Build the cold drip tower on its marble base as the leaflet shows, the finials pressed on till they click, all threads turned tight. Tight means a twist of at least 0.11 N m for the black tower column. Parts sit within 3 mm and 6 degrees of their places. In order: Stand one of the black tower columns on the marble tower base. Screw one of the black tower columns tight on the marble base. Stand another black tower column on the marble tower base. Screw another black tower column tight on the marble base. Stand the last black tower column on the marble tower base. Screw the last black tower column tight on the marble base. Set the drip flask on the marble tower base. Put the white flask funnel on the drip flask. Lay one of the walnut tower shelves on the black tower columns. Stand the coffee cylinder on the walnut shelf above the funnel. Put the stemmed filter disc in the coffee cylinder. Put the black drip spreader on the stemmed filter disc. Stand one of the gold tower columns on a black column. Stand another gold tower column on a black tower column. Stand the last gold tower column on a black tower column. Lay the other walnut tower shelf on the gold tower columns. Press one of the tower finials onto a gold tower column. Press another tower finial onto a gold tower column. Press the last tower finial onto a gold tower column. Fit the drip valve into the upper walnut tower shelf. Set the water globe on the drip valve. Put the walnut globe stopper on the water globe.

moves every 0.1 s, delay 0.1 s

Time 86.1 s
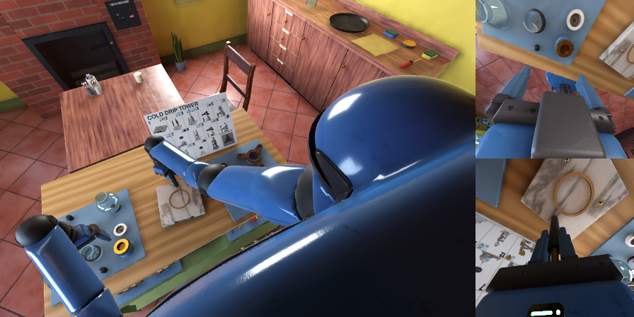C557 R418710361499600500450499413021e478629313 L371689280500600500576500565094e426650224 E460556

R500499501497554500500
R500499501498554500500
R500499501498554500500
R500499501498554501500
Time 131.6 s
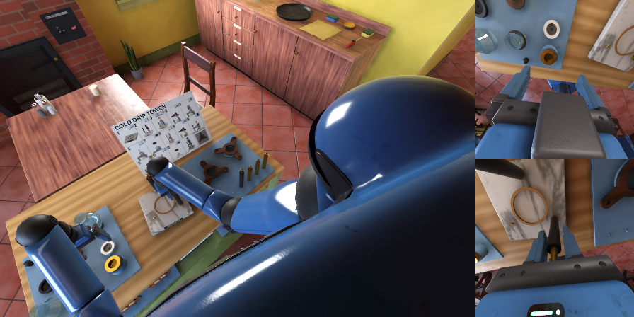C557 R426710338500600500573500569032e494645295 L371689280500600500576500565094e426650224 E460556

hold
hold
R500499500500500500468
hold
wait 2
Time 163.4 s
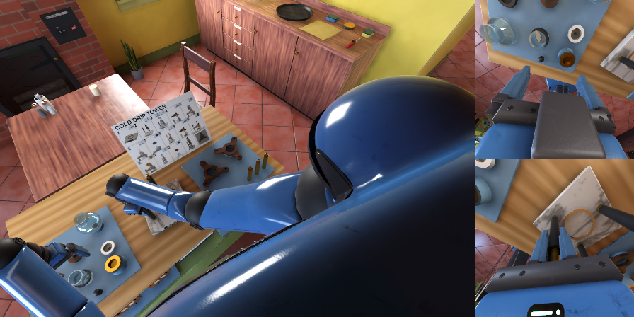C557 R399710320500600500510500599021e472633294 L359689266500600500564500577094e423650220 E460556

hold
hold
R501498500500500500511
hold
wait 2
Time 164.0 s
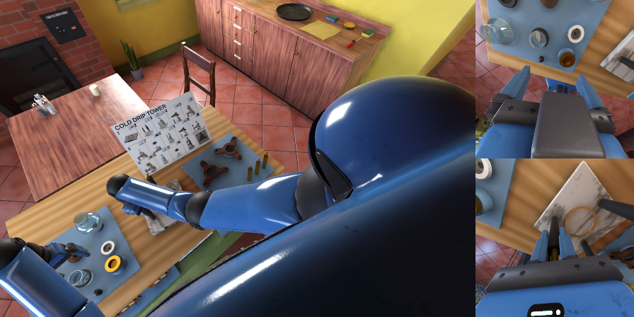C557 R399710320500600500512500599021e472633294 L359689266500600500564500577094e423650220 E460556

hold
hold
R500501500500491500500
R500501500500470500500
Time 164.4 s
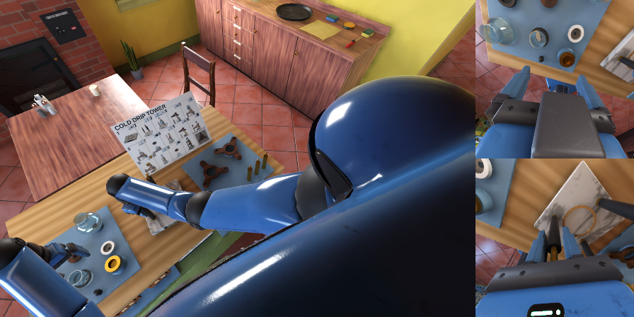C557 R398710320500600500507500600032e472633294 L359689266500600500564500577094e422650220 E460556

R500500500500453500500
R500499499500447500500
R500499499500446500500
R500500500500447500500
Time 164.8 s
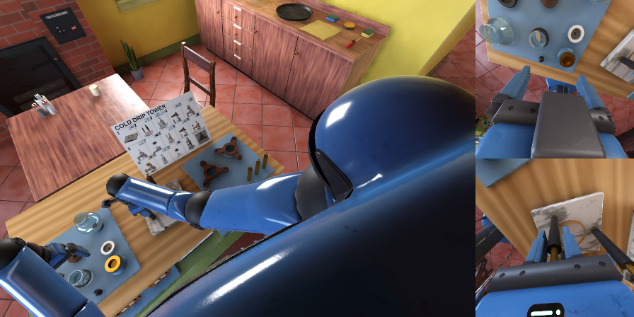C557 R398710320500600500443500582032e472633294 L359689266500600500564500577094e423650220 E460556

R500500500500447500500
R500499500500446500500
R500500500500446500500
R501500500500446500500
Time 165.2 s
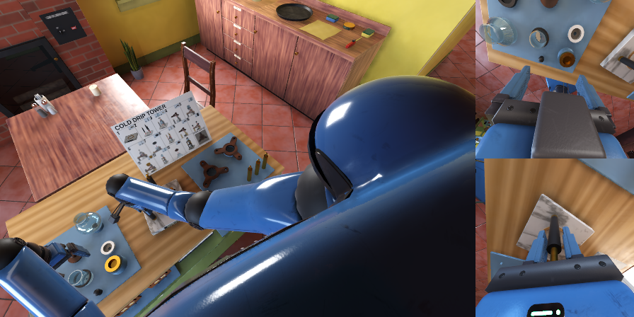C557 R398710320500600500401500514032e472632294 L359689266500600500564500577094e423650220 E460556

R501499500500446500500
R500500500500446500500
R500500500500446500500
R500499500500447500500
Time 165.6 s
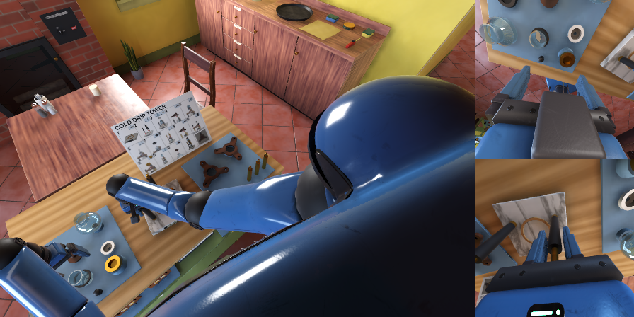C557 R398710320500600500424500435032e471632294 L359689266500600500564500577094e422650220 E460556

R500499500500447500500
R500500500500446500500
R500500500500446500500
R500500500500446500500
